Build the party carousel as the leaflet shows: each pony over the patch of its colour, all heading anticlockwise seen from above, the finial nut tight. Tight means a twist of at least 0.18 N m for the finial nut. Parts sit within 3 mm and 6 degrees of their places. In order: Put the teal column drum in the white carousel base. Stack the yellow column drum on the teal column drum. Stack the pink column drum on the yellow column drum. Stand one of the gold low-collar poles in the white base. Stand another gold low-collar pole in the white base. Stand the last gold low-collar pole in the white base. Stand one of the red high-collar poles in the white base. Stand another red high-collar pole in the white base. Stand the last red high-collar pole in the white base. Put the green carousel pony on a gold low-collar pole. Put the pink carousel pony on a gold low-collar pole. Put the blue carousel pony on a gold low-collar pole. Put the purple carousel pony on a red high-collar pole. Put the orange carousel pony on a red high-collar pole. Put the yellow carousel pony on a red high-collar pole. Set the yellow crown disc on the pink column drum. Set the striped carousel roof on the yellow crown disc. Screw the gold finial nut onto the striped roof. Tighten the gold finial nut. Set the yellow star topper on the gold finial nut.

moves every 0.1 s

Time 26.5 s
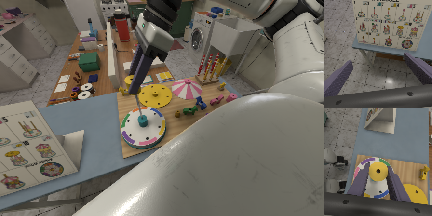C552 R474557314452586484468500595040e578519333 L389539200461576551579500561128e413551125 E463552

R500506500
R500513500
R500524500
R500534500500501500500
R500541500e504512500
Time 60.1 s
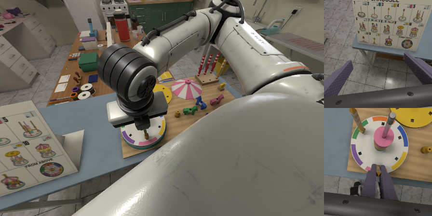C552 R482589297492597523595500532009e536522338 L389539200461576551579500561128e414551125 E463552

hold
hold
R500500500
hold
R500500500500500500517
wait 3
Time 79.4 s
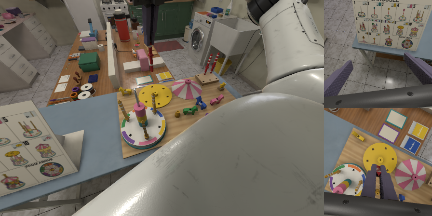C552 R484544360486597520580499560009e561509335 L389540200461576551579500561128e414551125 E463552

R473489441499494500500e481486497
R476490440499494500500
R478494439499494500500
R480500440499494500500
R481510442499494501500
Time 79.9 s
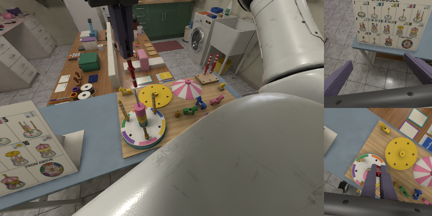C552 R471540327484597518573499568009e549502333 L389539200461576551579500561128e414551125 E463552

R482520446499495501500e479495497
R485532454499496500500e479499498
R488541463499496500500
R491548473499497500500
R494552482499498500500
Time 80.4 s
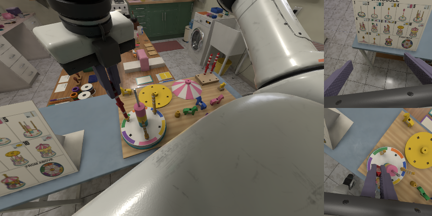C552 R463559304483597517568499574009e538504333 L389540200461576551579500561128e414551125 E463552

R496552489
R498549493499499501500e494520506
R499538496
R500525499
R500512500
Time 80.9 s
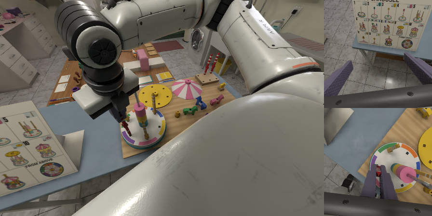C552 R462581301482597516566500575009e534514336 L389540200461576551579500561128e414551125 E463552

hold
hold
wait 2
R500501500501500500500
R500503500
R500504500
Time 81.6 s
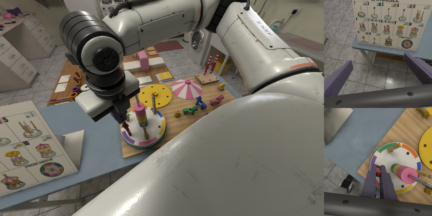C552 R462583301482597517567500575009e533514336 L389540200461576551579500561128e414551125 E463552

R500505500
R500506500
R500506500
R500506500
R500506500
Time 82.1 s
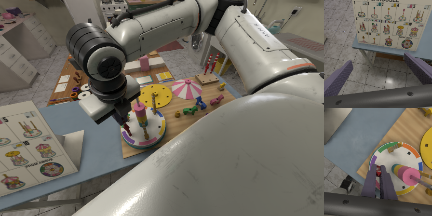C552 R462586301482597516567500575009e533516336 L389540200461576551579500561128e414551125 E463552

R500506500
R500505500
R500505500
R500506500
R500506500
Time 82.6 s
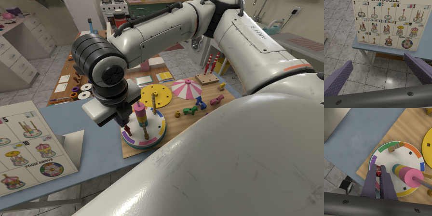C552 R462589301482597517566500575009e533517337 L389540200461576551579500561128e414551125 E463552

R500504500
hold
hold
R500500500500500500517
hold
hold
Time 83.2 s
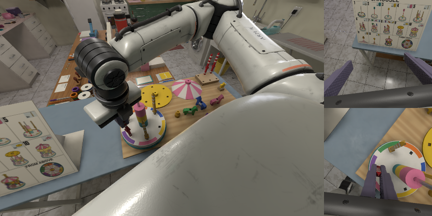C552 R462590301482597516566500575010e533518337 L389540200461576551579500561128e414551125 E463552

hold
hold
hold
hold
hold
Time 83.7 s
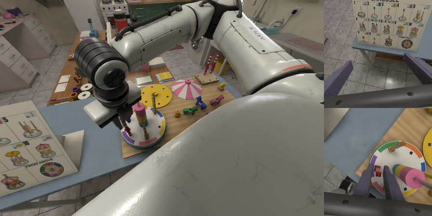C552 R462590301482597516566500575026e533518337 L389540200461576551579500561128e414551125 E463552

hold
R502490499
R505478497
R510461495e510477495
R515448496500501500500
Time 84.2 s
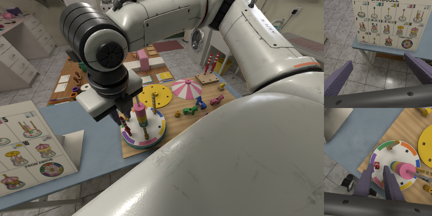C552 R465577299481597517567500575026e535513336 L389539200461576551580500561128e414551125 E463552

R524441500500502500500
R532442507500503500503
R541451517501504500500
R548462526501504500500
R553477534501505500500e563509496
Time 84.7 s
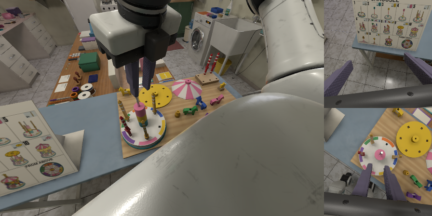C552 R486551308481596519571501570029e557505334 L389539200461576551580500561128e414551125 E463552

R555489540501506500500
R554500544501507500500
R553507545501507500500
R552510547502507500500
R551510549502507500500
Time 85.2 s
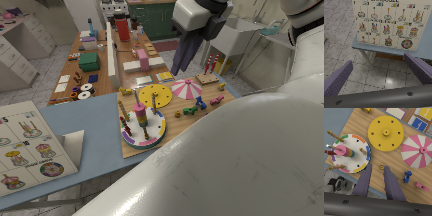C552 R514553331481595523579501561029e591520327 L389540200461576551580500561128e414551125 E463552

R549511551502507500500
R548511552502507500500
R546511554503506500500
R544511555503506500500
R542511557502507500500
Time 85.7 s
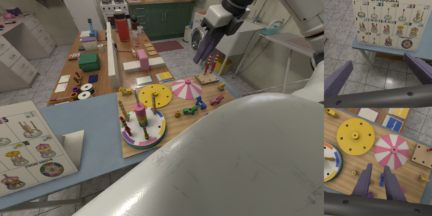C552 R538558360482594527585501552029e608532314 L389540200461576551580500561128e414551125 E463552

R541510559502507500500
R539511560503507500500
R538511560503507500500
R536511561503507499500
R535512561503507499500
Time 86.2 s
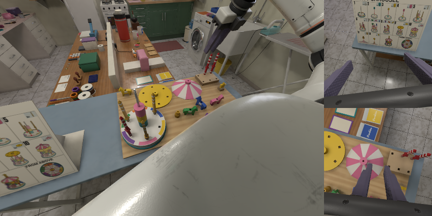C552 R558563392484594532591501542029e608533314 L389540200461576551580500561128e414551125 E463552

R534513560503506500500
R533514557503506500500e484493516 Le499500500
R531517553503506499500
R528518548503506499500
R519521532502504499500
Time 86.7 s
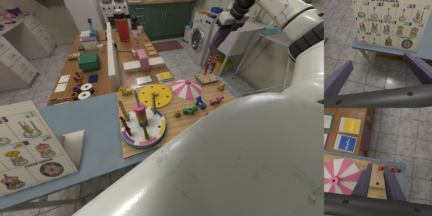C552 R573571419486593535595502533029e598530323 L389539200461576551580500561128e414551125 E463552

R510518517
R505511507
hold
hold
hold
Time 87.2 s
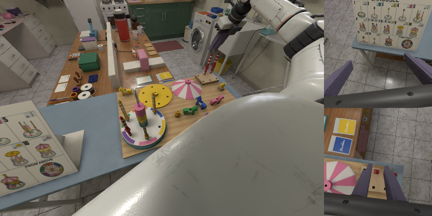C552 R575575422487592537595500532029e596530325 L389539200461576551579500561128e414551125 E463552

R501505500
R501511500500501500500
R501520500
R501527500
R500529500
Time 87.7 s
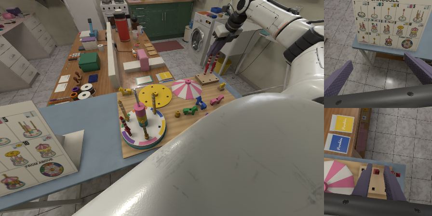C552 R575585422488592537595500531029e597532324 L389539200461576551580500561128e414551125 E463552

R500527500
R500520499
R501512499
R500505500
hold
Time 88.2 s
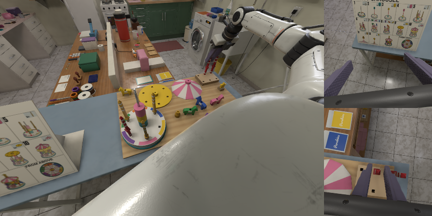C552 R575592422488592537595500531029e598534323 L389539200461576551580500561128e414551125 E463552

hold
R500500500501500500471
hold
hold
hold
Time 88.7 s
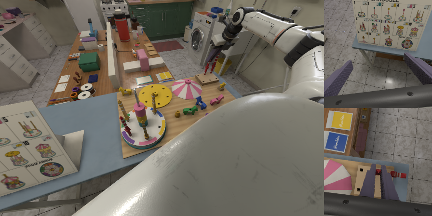C552 R575592422488592538595500531009e599534323 L389539200461576551579500561128e414551125 E463552

hold
hold
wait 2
R500492500
R499482499
R496470497
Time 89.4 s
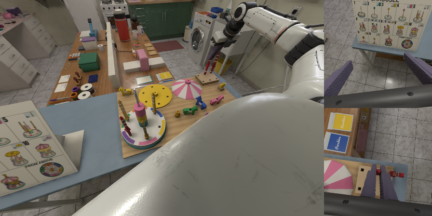C552 R575587421488592538595500531009e599534323 L389539200461576551579500561128e414551125 E463552

R490463492
R477465481499500500500
R464472471
R455481464
R451488460
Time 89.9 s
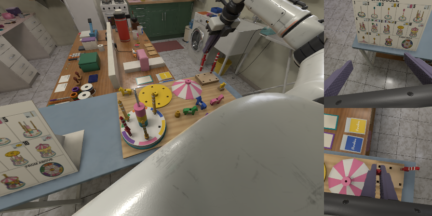C552 R558572408489592538595499531009e601532320 L389539200461576551579500561128e414551125 E463552

R450493459
R449497458e498497501
R448500458e495495503
R448501458e491495508
R448502458e486493511
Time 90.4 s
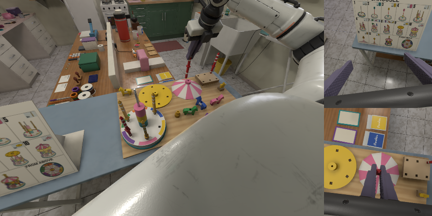C552 R530570385488592538595499531009e600531321 L389540200461576551579500561128e414551125 E463552

R449504458e482493514
R449504458
R449505458
R450505460
R451506460
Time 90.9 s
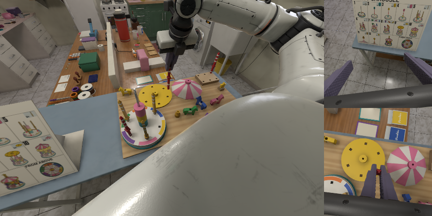C552 R503572363488592538595499531009e586527330 L389539200461576551579500561128e413551125 E463552

R452505461e458489518
R453506462e455486515
R454507462e452490513
R455508463e449493510
R459510466
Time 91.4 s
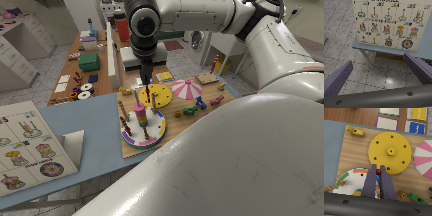C552 R478576342489592538595499531009e560521338 L389540200461576551579500561128e414551125 E463552

R464512471
R476513481
R488512491
R496508497
hold
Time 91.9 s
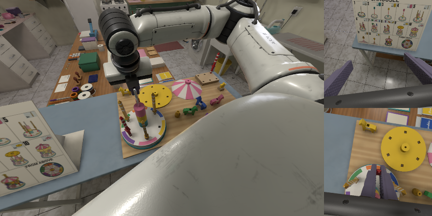C552 R469582335488592537595500531009e546522339 L389540200461576551579500561128e414551125 E463552

hold
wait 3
R501500500
R501501500501500500500
R501504500
R500506500
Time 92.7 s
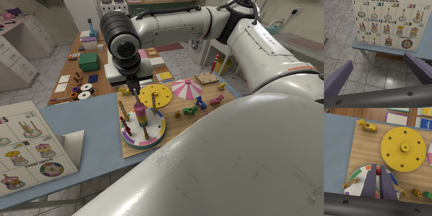C552 R470583335488592538595500531009e547523340 L389540200461576551579500561128e414551125 E463552

R500506500
R500506500
R500507500
R500500500
hold
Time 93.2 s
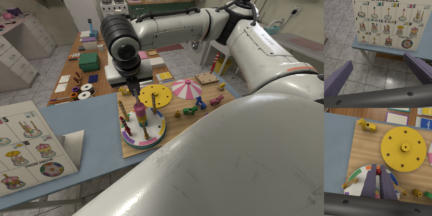C552 R469583335488592538595500531009e546523340 L389540200461576551579500561128e414551125 E463552

hold
hold
hold
hold
R500497500
R500494500
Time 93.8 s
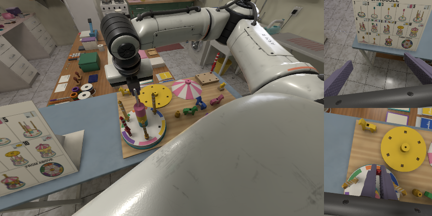C552 R470583335488592538595500531009e547523340 L389540200461576551579500561128e414551125 E463552

R500495500
R500498500
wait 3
R499500500
R499502500
R500504500
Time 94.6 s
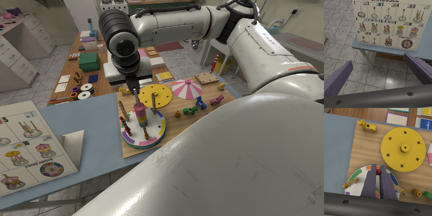C552 R469582335488592538595500531009e546523339 L389540200461576551579500561128e414551125 E463552

R500506500
R500506500
R500506500
R501506500
R500506500
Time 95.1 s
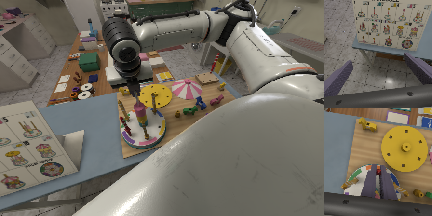C552 R469585335488592538595500531009e546524340 L389540200461576551579500561128e414551125 E463552

R500506500
R500506500
R500506500
R500506500
R500506500
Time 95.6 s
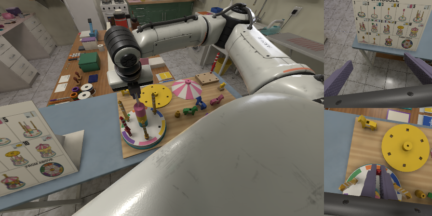C552 R469588335488592538595500531009e546526340 L389540200461576551579500561128e414551125 E463552

R501504500
hold
hold
R500500500500500500517
hold
hold
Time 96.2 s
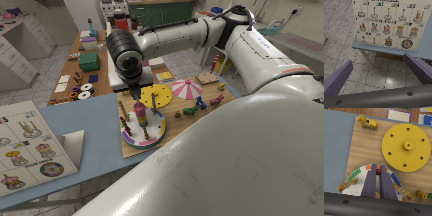C552 R469589335487592538595500531013e546527340 L389540200461576551579500561128e414551125 E463552

hold
hold
hold
hold
hold
hold
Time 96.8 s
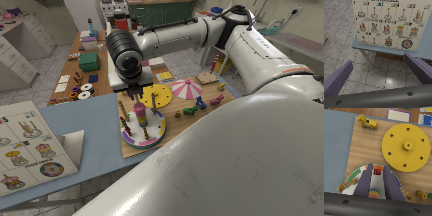C552 R469589335487592538595500531026e546527340 L389540200461576551579500561128e414551125 E463552

R500490500
R500477501
R502460503
R505446505e506473495
R511439512e513472494
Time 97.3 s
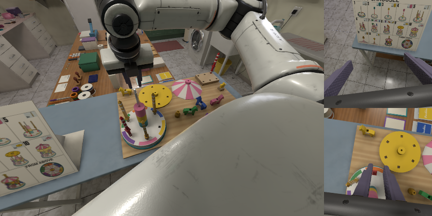C552 R471570337487592538595500531026e548519339 L389540200461576551579500561128e414551125 E463552

R517440519500500500503e519478494
R526450530e527486494
R534461539
R541477546
R544492550
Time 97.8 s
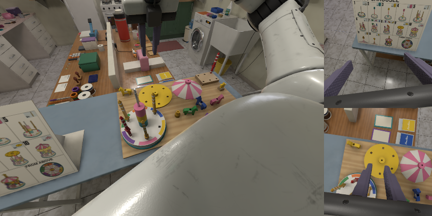C552 R488548356487592537595501531029e564514336 L389539200461576551580500561128e414551125 E463552

R545503551
R546509551e537514491
R547511549
R549511546
R551512544500500499500
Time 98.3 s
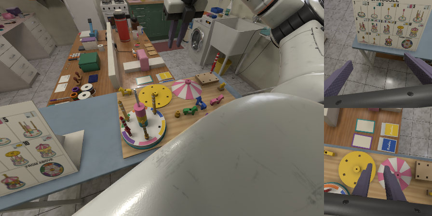C552 R514554383487592537595501531029e584522331 L389540200461576551580500561128e414551125 E463552

R553512543
R554512541
R555511538
R557511536
R559511534e513503491
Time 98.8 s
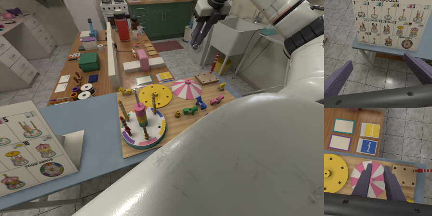C552 R544560404487592537595500531029e594528326 L389540200461576551580500561128e414551125 E463552

R559511532e510502493
R559511530e506502496
R558513529e501501500
R556514528e497500503
R552517526e493499505
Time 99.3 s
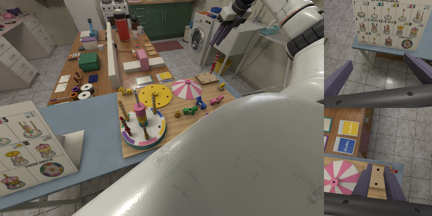C552 R576568420487592536595501532029e596529324 L389540200461576551580500561128e414551125 E463552

R546519523
R530519516
R514516509
R504509504
hold
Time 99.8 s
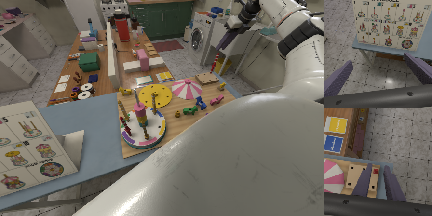C552 R588575425488592537595500531029e592529327 L389540200461576551579500561128e414551125 E463552

hold
hold
hold
R499504501
R498510501
R499520500
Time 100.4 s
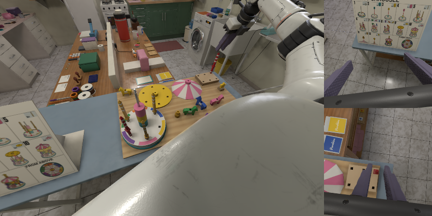C552 R587577426488592537595500531029e593530327 L389540200461576551579500561128e414551125 E463552

R500527500
R500529500
R500527500
R500520499
R500512499
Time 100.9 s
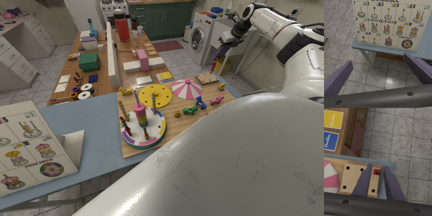C552 R587591426488592537595500531029e595534325 L389540200461576551580500561128e414551125 E463552

R499505500
hold
R500500500
R500500500500500500471
hold
hold
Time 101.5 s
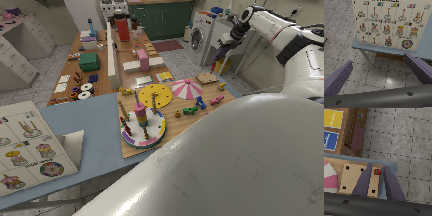C552 R587593426488592537595500531023e595535325 L389540200461576551579500561128e414551125 E463552

hold
R500500500
hold
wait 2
R500490500
R499480499
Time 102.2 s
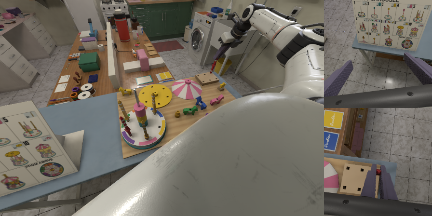C552 R587590425488592537595500531009e595534325 L389540200461576551579500561128e414551124 E463552

R496473495500501500500
R491472489500502500500
R482476477499503500500
R473483467499504500500
R467487459499505500500
